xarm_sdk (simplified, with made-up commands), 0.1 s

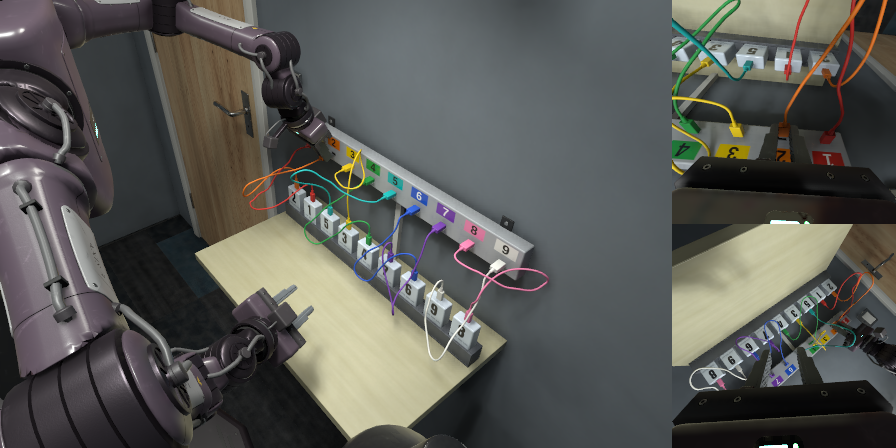R 361 -206 167, 74 57 -35, -32 76 57, 36. L 583 149 216, 47 10 -88, -21 98 0, 15. Base. Camera 171 -727 796, 35 69 -63, 89 -45 0
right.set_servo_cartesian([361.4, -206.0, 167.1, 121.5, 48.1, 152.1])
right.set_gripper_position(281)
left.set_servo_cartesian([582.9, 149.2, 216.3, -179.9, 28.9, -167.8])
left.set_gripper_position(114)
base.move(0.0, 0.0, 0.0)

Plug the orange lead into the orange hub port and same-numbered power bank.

right.set_servo_cartesian([361.3, -206.1, 167.1, 121.5, 48.1, 152.1])
left.set_servo_cartesian([585.7, 149.1, 216.6, -179.9, 28.9, -167.8])
left.set_gripper_position(2)
